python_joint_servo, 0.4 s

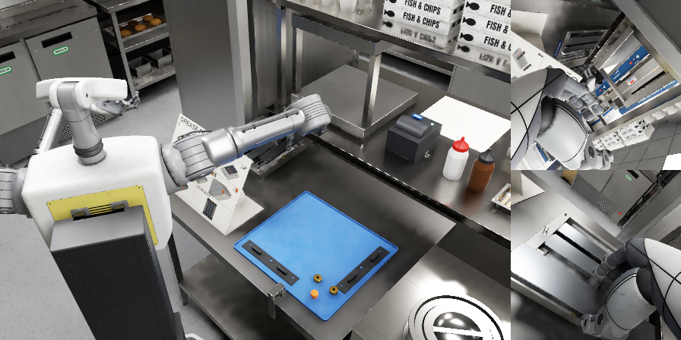R joints 47 85 -92 66 -10 36 88, 574 -619 970, -1 0 -100, 85 52 -1, 37, tips 14 24 134, 26 77 135, 7 77 136, -11 47 60. L joints 47 17 -13 80 110 -69 119, 701 -57 1255, -7 -78 63, 2 63 78, 50, tips 13 -17 134, 26 -84 135, 7 -84 135, -11 -44 71. Torso joints 868. Base. Camera -872 -223 2113, 75 -14 -65, -22 -97 -5
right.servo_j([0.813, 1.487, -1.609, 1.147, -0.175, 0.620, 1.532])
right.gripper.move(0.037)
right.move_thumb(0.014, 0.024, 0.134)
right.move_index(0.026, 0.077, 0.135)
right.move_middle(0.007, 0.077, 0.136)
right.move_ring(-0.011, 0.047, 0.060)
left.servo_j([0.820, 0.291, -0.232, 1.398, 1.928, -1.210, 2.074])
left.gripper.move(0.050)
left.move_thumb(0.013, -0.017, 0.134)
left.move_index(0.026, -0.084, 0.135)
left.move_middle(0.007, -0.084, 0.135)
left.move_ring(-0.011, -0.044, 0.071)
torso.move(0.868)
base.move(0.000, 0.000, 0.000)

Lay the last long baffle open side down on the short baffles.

right.servo_j([0.871, 1.343, -1.638, 1.009, -0.199, 0.625, 1.576])
right.gripper.move(0.022)
right.move_thumb(0.014, 0.041, 0.130)
right.move_index(0.024, 0.069, 0.134)
right.move_middle(0.006, 0.069, 0.133)
left.servo_j([0.819, 0.291, -0.233, 1.402, 1.927, -1.208, 2.076])
left.move_thumb(0.013, -0.018, 0.134)
left.move_index(0.026, -0.085, 0.135)
left.move_middle(0.007, -0.085, 0.135)
